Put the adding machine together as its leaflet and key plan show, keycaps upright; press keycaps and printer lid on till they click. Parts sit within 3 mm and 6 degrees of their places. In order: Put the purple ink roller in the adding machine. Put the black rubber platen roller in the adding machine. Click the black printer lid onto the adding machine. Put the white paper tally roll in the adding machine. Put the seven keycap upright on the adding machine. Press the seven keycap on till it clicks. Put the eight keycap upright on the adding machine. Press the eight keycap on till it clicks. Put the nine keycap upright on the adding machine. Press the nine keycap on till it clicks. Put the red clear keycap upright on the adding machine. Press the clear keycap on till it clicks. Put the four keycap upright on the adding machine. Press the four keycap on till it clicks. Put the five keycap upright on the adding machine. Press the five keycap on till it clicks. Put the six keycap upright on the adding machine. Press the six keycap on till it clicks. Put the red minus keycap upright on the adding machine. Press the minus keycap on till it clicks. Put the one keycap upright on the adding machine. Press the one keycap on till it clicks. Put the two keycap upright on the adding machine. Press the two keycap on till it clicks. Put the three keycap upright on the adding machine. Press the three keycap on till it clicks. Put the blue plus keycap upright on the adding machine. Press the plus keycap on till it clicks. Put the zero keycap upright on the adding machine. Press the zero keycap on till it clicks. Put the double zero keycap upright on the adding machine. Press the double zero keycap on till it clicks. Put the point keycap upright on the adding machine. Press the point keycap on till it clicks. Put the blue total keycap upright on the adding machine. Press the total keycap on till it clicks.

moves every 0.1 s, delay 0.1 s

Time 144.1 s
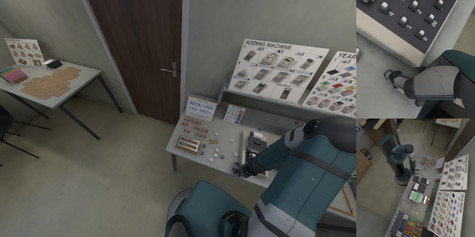C554 R589711296448580531568560459000t564544613i521548621m506538605e590564282

Rt497503500
hold
Rt497503500
Rt497502501
Rt497502501
Rt497502501
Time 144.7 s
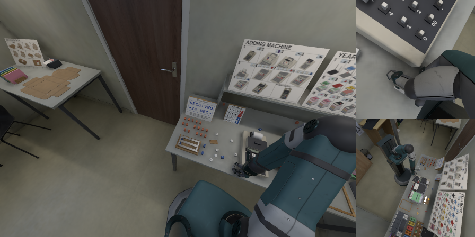C554 R589711296448580531568560459000t559548614i521548621m506538605e590564282

Rt497501501
Rt497500501
hold
Rt498500501
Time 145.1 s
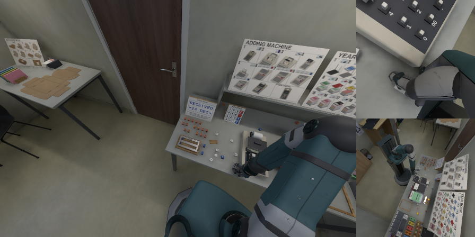C554 R589711296448580531568560459000t556549615i521548621m506538605e590564282

Rt498500501
Rt498500501
Rt497499501
Ri500499500
R500498500
